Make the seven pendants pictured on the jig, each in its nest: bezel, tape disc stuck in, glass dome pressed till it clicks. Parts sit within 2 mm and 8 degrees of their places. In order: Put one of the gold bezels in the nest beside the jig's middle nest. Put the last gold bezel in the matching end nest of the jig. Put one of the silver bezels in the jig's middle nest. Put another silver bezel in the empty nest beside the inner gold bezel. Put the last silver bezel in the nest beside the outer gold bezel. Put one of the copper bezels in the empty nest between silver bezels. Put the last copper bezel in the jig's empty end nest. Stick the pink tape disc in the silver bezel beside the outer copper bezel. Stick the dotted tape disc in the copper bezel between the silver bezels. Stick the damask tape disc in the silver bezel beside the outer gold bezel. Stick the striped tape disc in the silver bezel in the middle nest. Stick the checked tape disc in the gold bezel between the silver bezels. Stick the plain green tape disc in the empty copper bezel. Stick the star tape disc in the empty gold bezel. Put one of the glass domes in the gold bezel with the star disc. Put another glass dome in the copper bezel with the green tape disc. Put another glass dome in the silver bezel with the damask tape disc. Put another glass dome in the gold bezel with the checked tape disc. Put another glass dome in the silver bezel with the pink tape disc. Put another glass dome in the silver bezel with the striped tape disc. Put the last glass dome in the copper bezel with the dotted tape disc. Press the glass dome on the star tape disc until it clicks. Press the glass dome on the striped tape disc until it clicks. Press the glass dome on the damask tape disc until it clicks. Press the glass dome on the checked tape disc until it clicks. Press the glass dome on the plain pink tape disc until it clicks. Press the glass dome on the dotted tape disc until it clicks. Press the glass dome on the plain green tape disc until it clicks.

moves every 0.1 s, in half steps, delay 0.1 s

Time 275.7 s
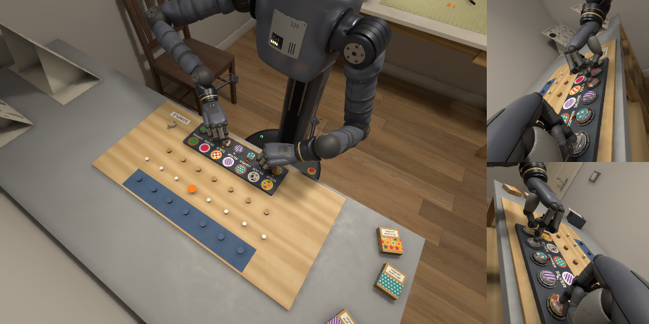C557 R485680391518593469525465410000t521544580i517549625m506544575r490540566l478538560e422630491 L518681368466593511593535493000t521456580i517452624m506456575r490460566l478461560e604684405

hold
Ri500498499
hold
R497520498i500497499 L501520498
R498512499i501495498 L501512498
R498502499i501494498 L500500497i500499500
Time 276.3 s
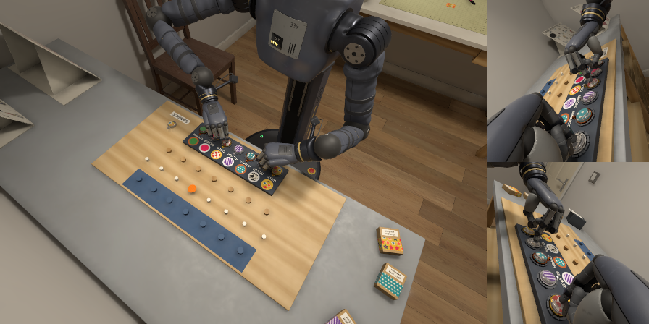C557 R485680391518593469525465410000t521544580i517549625m506544575r490540566l478538560e422630491 L518681368466593511594535493000t521456580i517452624m506456575r490460566l478461560e604684404

R498490499i500497499 L500488497i500499500
R489482507i500499500 L491480505
R472478519i500501500 L474478520i500499500e472504500
R458488530 L458488530e463508509
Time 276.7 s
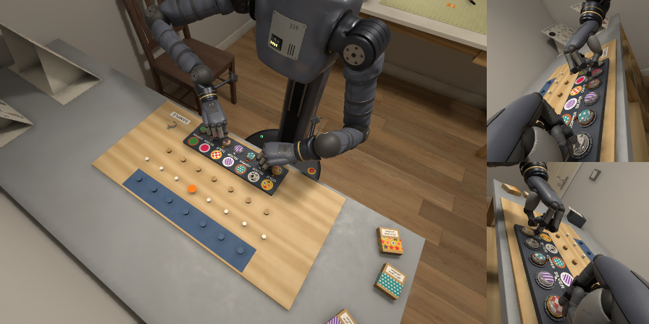C557 R483678392518594471524467409000t521544580i517547624m506544575r490540566l478538560e421626494 L516678369468594512594533493000t521456580i518454624m506456575r490460566l478461560e601685403

R450500534i500501500 L450500534i500499500e466508511
R459508526i500502501 L460508527i500499500e481506511
R479512514i500502501 L479512514e502500504
R495516503 L495516503i499497501e513498503
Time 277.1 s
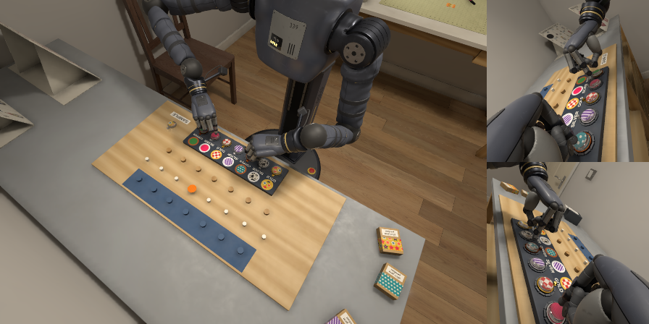C557 R474678399518594470524467409000t521544580i518546624m506544575r490540566l478538560e420621502 L507678375468594512594533493000t521457580i518455623m506456575r490460566l478461560e597686404

R500520500 L500520500e514500508
R500520500 L500520500i500498501e511500512
R499520502 L500522500i500498501e508500512
R500524500i499500500 L500524500e508502512
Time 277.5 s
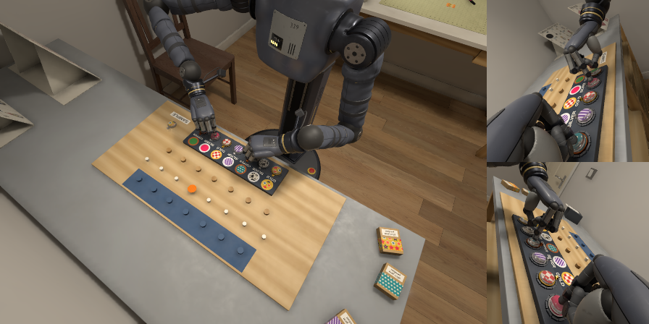C557 R474680399518594470525466409000t521544580i518548625m506544575r490540566l478538560e421622502 L507680375467594511594534493000t521456580i518454624m506456575r490460566l478461560e599685405

R498524499 L500526500i499498501
R498524499 L498526499i499498501
hold
Li499498501
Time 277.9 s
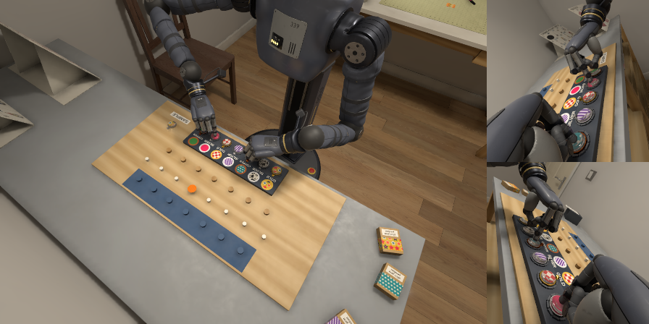C557 R474681399518593469525465410000t521544580i517549625m506544575r490540566l478538560e421623502 L507680375466593511593535493000t521456580i517453624m506456575r490460566l478461560e599685406

Ri500498499 Li499497501
hold
R498520499 L497522498
R498512499i500499500 L497514498
R498502499i499500500 L497502498
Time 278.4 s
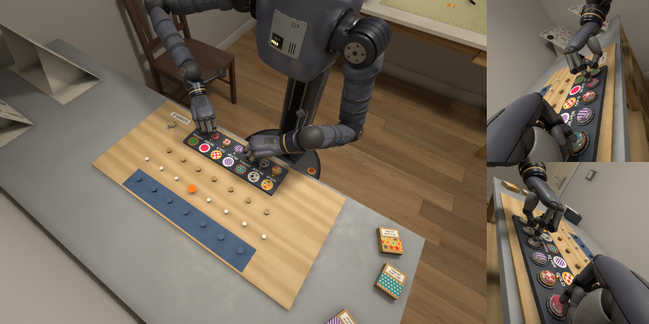C557 R474680399518594469525466409000t521544580i517550625m506544575r490540566l478538560e421623502 L508680375466594511594534493000t521456580i517452625m506456575r490460566l478461560e599685405

R498490499i500499500 L497490498
R488480506i500496499 L498486499
R471478520i500497499 Li500501500
R458488530i500499500 L502496501
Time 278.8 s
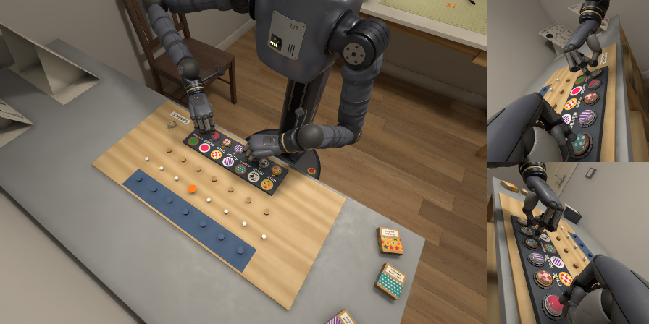C557 R471677401517594471524467409000t521544580i517547624m506544575r490540566l478538560e420618505 L507679375468594512594533493000t521456580i517451625m506456575r490460566l478461560e598685403

R451500533
R459508526
R478514515
R493518505
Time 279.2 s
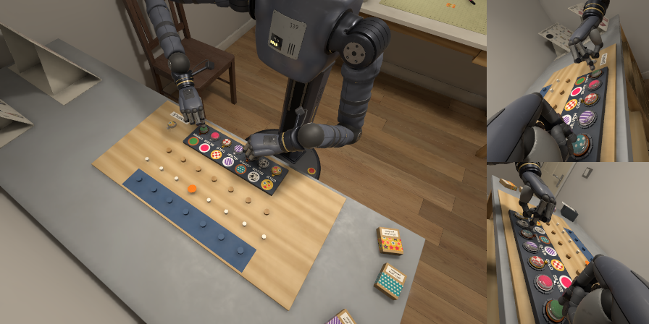C557 R463678406518594470524467409000t521544580i517547624m506544575r490540566l478538560e420611510 L507678375468594512594533493000t521456580i517452625m506456575r490460566l478461560e598685403

R499520502
R500518500
R500520500i500502501
R500524500
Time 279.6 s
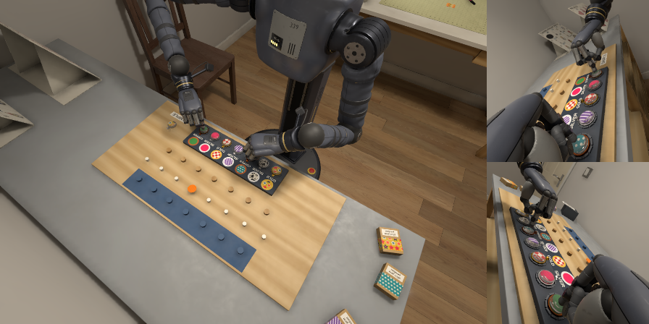C557 R463680406518594469524466409000t521544580i517546624m506544575r490540566l478538560e421612510 L507678375468594512594533493000t521456580i517452625m506456575r490460566l478461560e598685403

R499526502 L498502499
Ri499503501
hold
R499526502i499503501
hold
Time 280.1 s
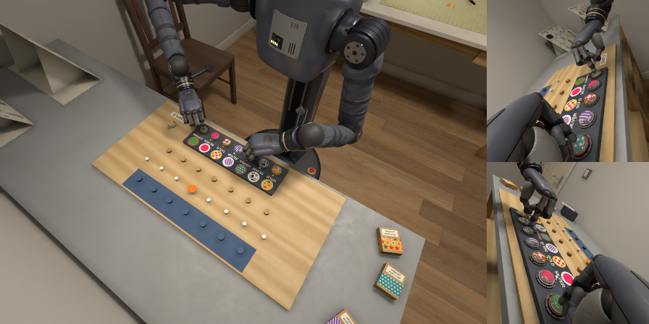C557 R463680406518593469524465410000t521544580i517547624m506544575r490540566l478538560e421613510 L508678376468594512594533493000t521456580i517452625m506456575r490460566l478461560e598685404

Ri499504501
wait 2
Ri499505502 L497502495
Ri499504501 L495502493
Ri499505502
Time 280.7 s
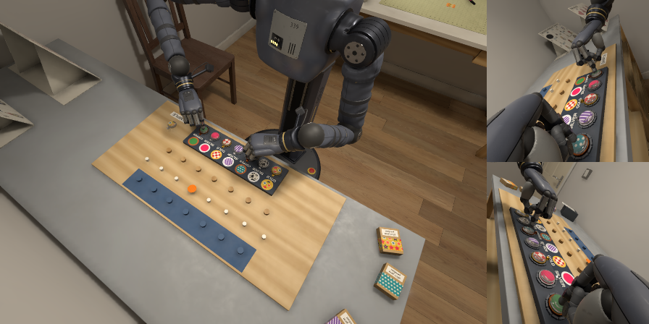C557 R463680406518593469524465410000t521544580i517547624m506544575r490540566l478538560e421613510 L507678375468594512594533493000t521456580i517452625m506456575r490460566l478461560e597685403

Ri499504501
Ri499506502
L500498497
R500518500 L504488495
R500508500i499503501 L509476489
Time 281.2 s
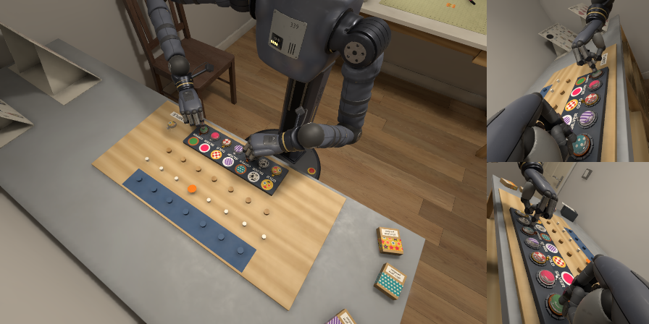C557 R463680407518594469524466409000t521544580i517550625m506544575r490540566l478538560e421613511 L508677375468594512594533493000t521456580i517452625m506456575r490460566l478461560e597685402

R500496497i500502501 L518454484
R498484499e497480500 L527434478
R495474503i500501500e499470502 L532430479
R491466508i500498500e499460507 L531438481
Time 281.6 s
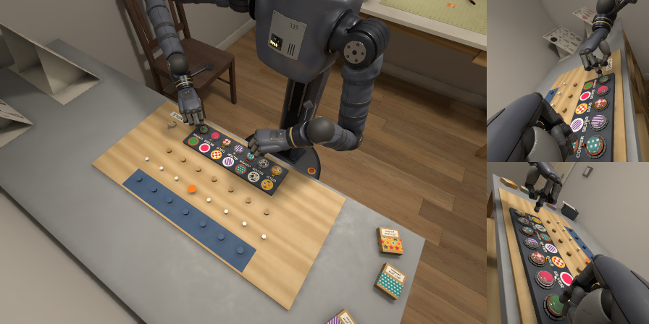C557 R462677407518594471524467409000t521544580i517550625m506544575r490540566l478538560e420609511 L513665371468594512594533493000t521456580i517452625m506456575r490460566l478461560e596683393

R482452514e505446517 L522458485e498492473
R474440517e509440527 L513478490e499496479
R469434519e515462542 L505494497500500500500
R471436520i500499500e518496558 L503504500
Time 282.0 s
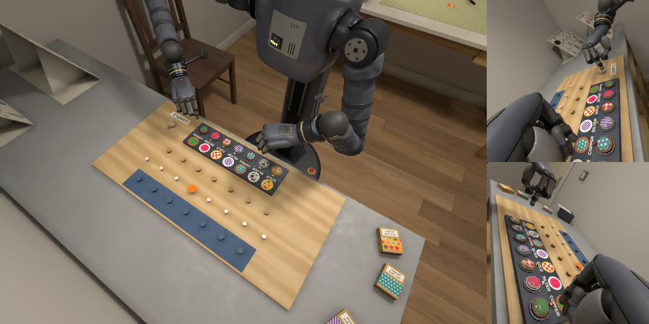C557 R457665410517594470524467409000t521544580i517548624m506544575r490540566l478538560e422599517 L516659368468594512594533493000t521456580i517452625m506456575r490460566l478461560e595682388

R478452518e516510548 L500506500
R487474513i500499500
R493494505
R498504499
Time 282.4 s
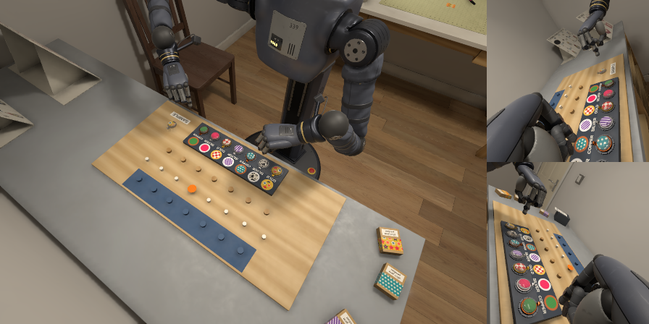C557 R454659413517594470524467409000t521544580i517548624m506544575r490540566l478538560e425600524 L516659368468594512594533493000t521456580i517452625m506456575r490460566l478461560e595682388

R498506499
hold
hold
hold
